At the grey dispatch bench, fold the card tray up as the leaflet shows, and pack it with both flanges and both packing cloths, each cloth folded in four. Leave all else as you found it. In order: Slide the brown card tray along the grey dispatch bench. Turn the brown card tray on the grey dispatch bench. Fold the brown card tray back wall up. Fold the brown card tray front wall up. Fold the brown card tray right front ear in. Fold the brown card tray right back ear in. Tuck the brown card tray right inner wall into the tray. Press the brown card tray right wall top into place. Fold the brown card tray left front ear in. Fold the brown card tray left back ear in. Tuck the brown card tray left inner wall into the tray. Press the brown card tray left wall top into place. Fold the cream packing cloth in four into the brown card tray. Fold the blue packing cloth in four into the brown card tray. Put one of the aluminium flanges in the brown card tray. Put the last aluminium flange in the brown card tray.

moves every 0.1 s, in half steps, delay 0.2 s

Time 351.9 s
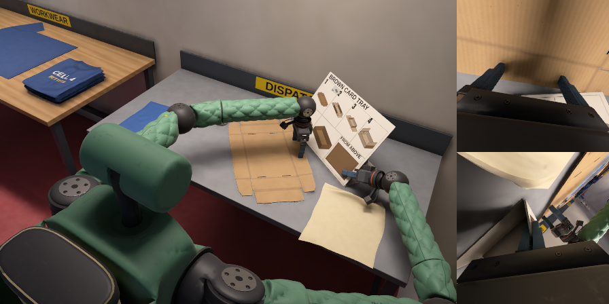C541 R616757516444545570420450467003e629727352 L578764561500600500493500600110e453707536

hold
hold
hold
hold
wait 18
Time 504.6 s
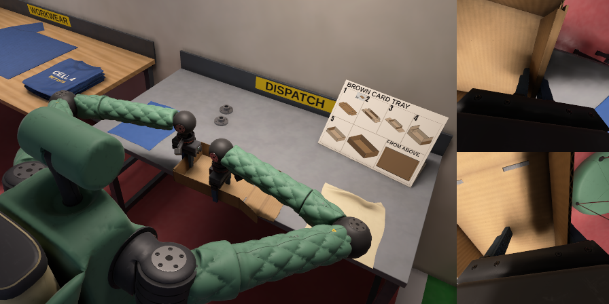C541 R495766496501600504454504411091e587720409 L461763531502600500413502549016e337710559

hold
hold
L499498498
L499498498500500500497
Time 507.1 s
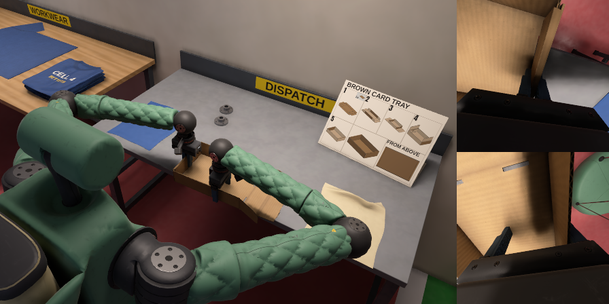C541 R495766496501600504454504412091e587720410 L460763531500600500413500549009e337710559

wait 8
L501514497
hold
hold
L501512497
hold
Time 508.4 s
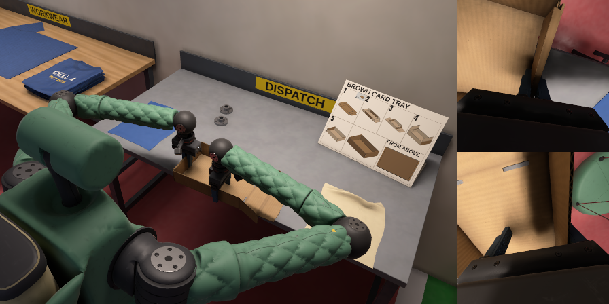C541 R495766496502600504454504412091e587720410 L460763531500600500413500549009e338710559

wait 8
L501498497
hold
hold
hold
hold
hold
hold
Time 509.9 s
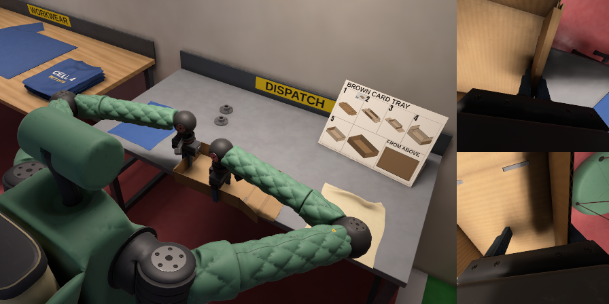C541 R495766496501600504454504412091e587720409 L460763531500600500413500549009e337710559

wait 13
L501506497
L501516497
L501520497
L501522497
hold
L501524497500500500510
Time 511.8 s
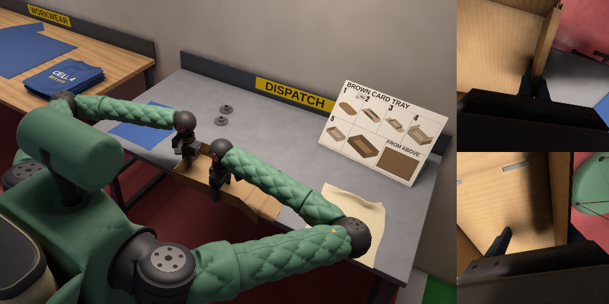C541 R495766496501600504454504412091e587720409 L460763531500600500413500549009e338710559

L501524497500500500503
hold
hold
hold
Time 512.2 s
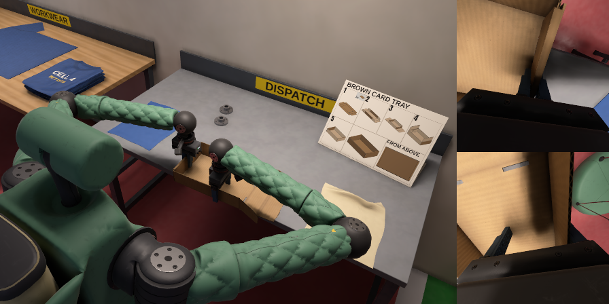C541 R495766496502600504454504412091e587720409 L460765531500600500413500549012e338710559

hold
hold
hold
hold
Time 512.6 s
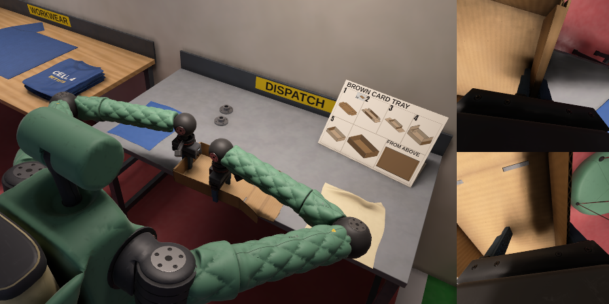C541 R495766496502600504454504412091e587720409 L460766531500600500413500549012e337711558

hold
R502518492 L502502499501500502509
R500514493491502504504 L502496499501500502512
R500506493 L502480499
R497498492492504503505 L501462497
R497488492 L501442497
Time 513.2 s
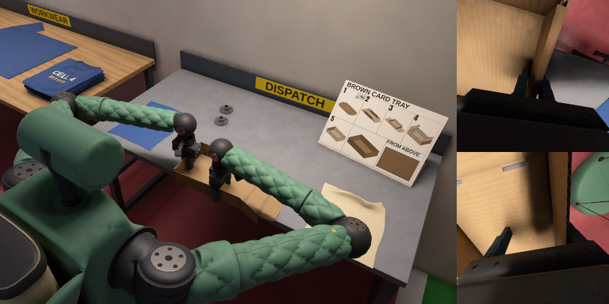C541 R495766496501600504453504412091e587720409 L460766531500600500413500549024e338711559

R498476494 L501428497
R499464496497504502500 L499432496
R499456496498504501500 L499442496500500500476e508472504
R501450494500506500500 L499464498e507484503
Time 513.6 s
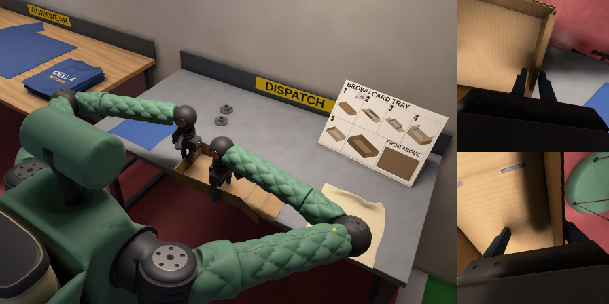C541 R495764496501600501452501412096e587719410 L460755531500600500413500549024e338707559

R502444496500508500500
R505442497500512500500 L501504497
R506448494498514501500 L501512497
R506460494500512500500 L501512497
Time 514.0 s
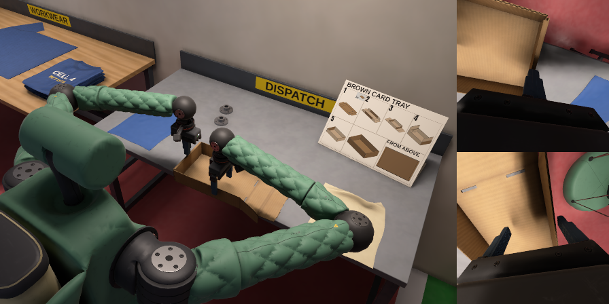C541 R495754495500600501448501415096e587714411 L460747531500600500413500549000e338702560

R506474494500512500500 L499510498
R507486493500514500500 L501508497
R509490496500516500497 L501508497
R511494498500516500500 L499510498
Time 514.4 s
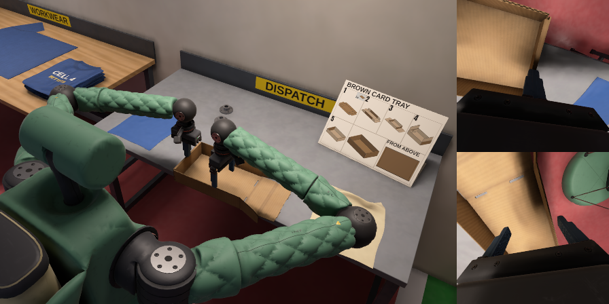C541 R496745495500600500440500420096e588710411 L460750531500600500413500549000e338704559

R514494500500518500500 L499510498
R517494501500518500500
R518494502500518500494
R518494502500520500500
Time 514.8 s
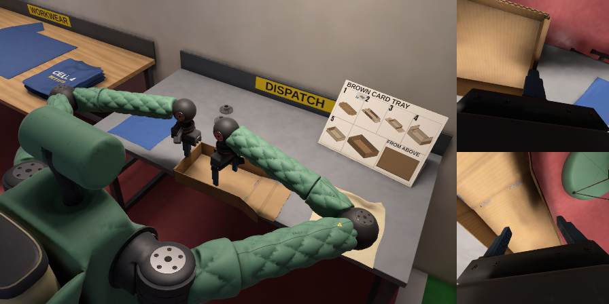C541 R499744494500600500431500428093e589710409 L460750531500600500413500549000e338704559

R521494503500522500495
R523496506500522500500
R526496507500522500495e505494489
R529494507500524500500
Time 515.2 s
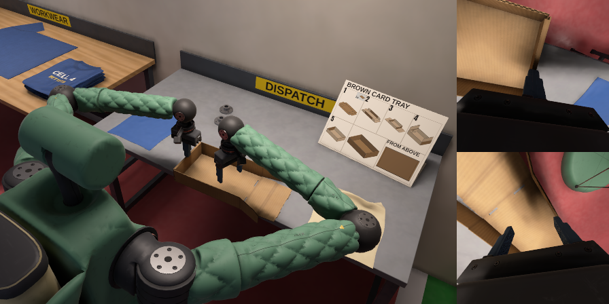C541 R503743495500600500421500439082e590709407 L460750531500600500413500549000e338704559

R530494509500526500493
R531494510500526500500
R534496511502526499493
R534496511502528499500
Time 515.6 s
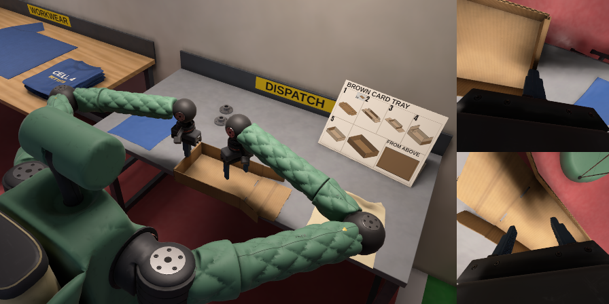C541 R509743497500600500411500454070e591708404 L460750531500600500413500549000e338704559

R537496512500530500492
R538496513500530500500
R539496515500530500491
R543496517500532500500
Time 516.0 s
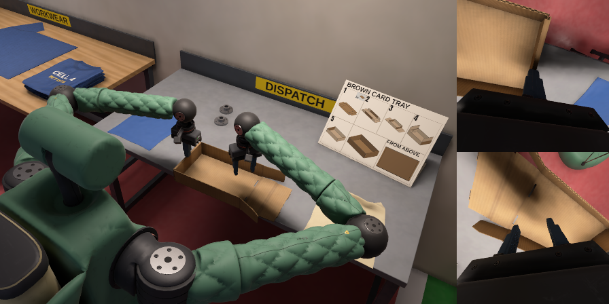C541 R517742500500600500403500474055e592708401 L460750531500600500413500549000e338704559

R544496516500532500490
R544496516499534498500
R547496519501536497490
R548496521502536499500
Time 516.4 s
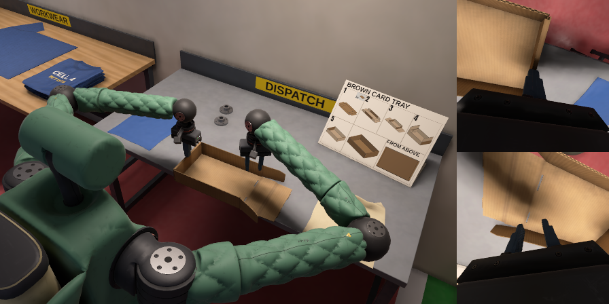C541 R526742504499600500400499497036e593708399 L460750531500600500413500549000e338704559

R548496518500536500489
R551496519500536500500e500498500
R553498522500538500493e499498503
R551498521502536499500e499498503
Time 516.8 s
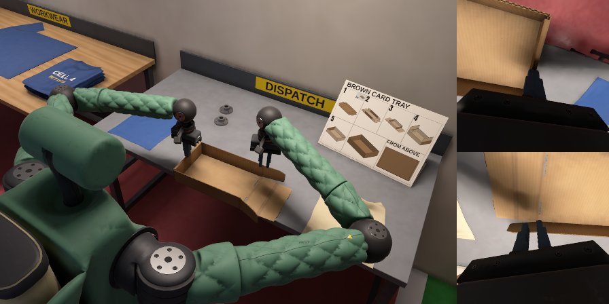C541 R536742508500600499403500524015e593708398 L460750531500600500413500549000e338704559

R547498519502534499495
R538496513500528500500
R528498510500522500500
R513496506
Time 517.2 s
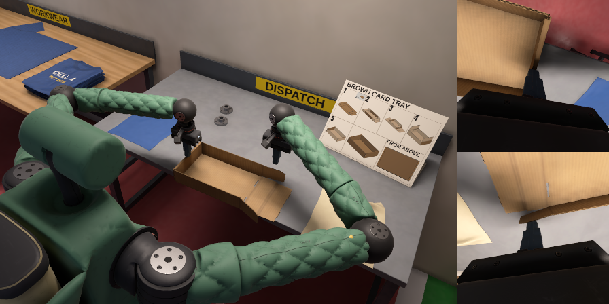C541 R548741513500600500413500549000e593706397 L460750531500600500413500549000e338704559

R504496502
hold
hold
hold
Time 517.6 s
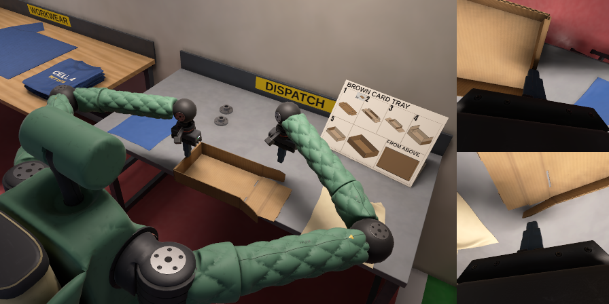C541 R552741514500600500418500557000e593706397 L460750531500600500413500549000e338704559

hold
R497498499
hold
R497498499
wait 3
L499502498
L499494498500498500500
L502486496
L506480491500500500532
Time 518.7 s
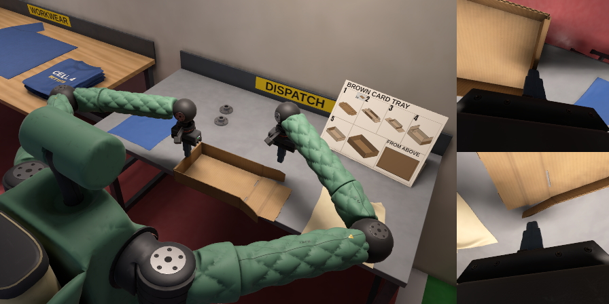C541 R551742515500600500418500557000e593706397 L460750531500600500413500549000e338704559

L527482479
L548488470502500499540
L556494469502500499540e573504509
L554500473500500500540e568500508
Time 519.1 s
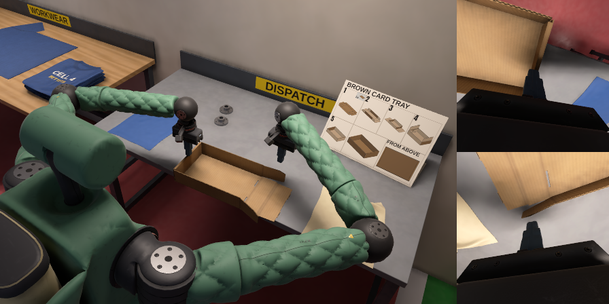C541 R551741515500600500418500557000e593706397 L463747529500600500412500548000e342703560

L549506477500500500540e561508505
L544512480500500500540
L529518486500500500531
L514528493
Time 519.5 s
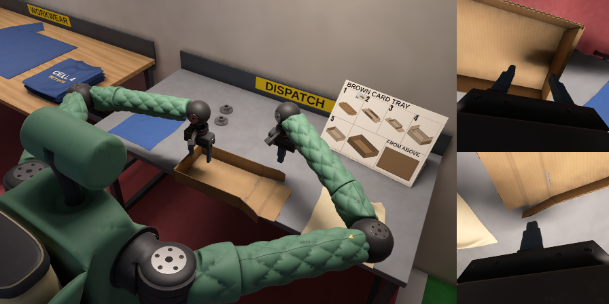C541 R552742515500600500418500557000e593706397 L475748524500600500412500548079e355703562

L505546497
L499562498
L496562498
L497548499
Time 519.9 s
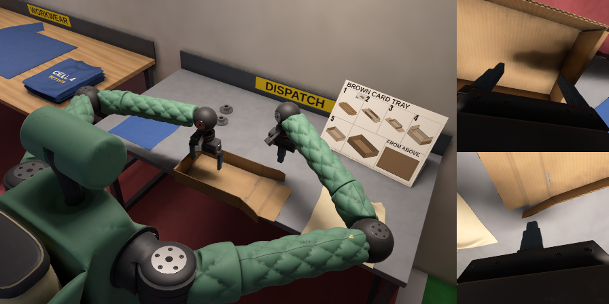C541 R551742514500600500418500557000e593706397 L479754522499600500412499548110e360707561

L497534499e501520497
L497520499e502510499
L500510500
L500512500500502500500
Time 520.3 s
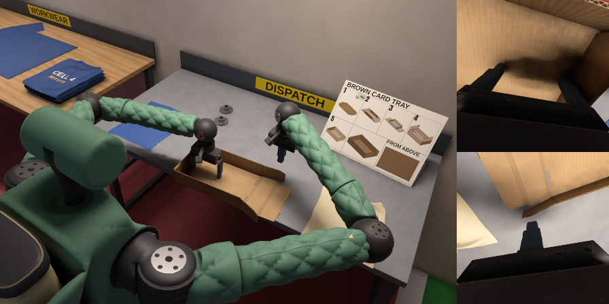C541 R552742514500600500418500557000e593706397 L479766522500600500412500548110e360713561

L502512503500508500500
L506514506500514500500
L507514507500520500500
L508514504500522500500
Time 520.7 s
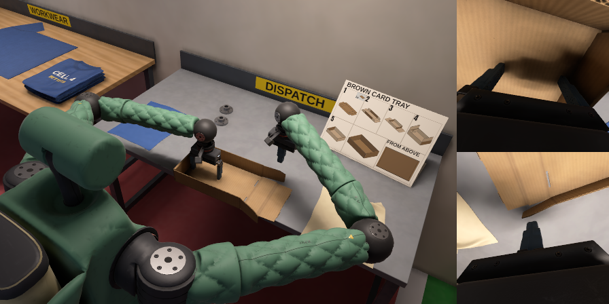C541 R551741514500600500418500557000e593706397 L479766522500600500413500549110e360712561

L504514502500518500500
L503516501500512500500
L500518500
L499520498
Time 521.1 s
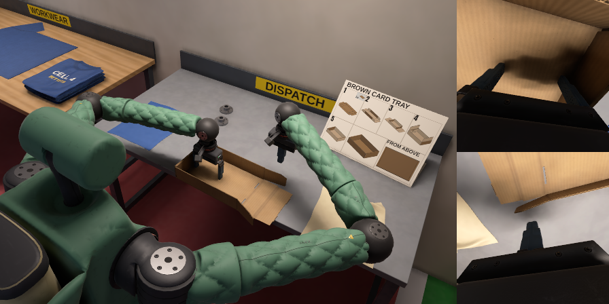C541 R551742514500600500418500557000e593707397 L481766523500600500419500558110e361712561

hold
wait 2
R501520504
R502546511
R504564509
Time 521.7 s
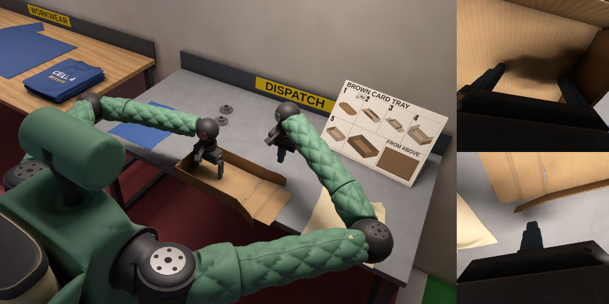C541 R551742514500600500418500557000e593707397 L481766523500600500419500559110e361712561

R503570508
R503562501e496526501
R499548491
R499524474
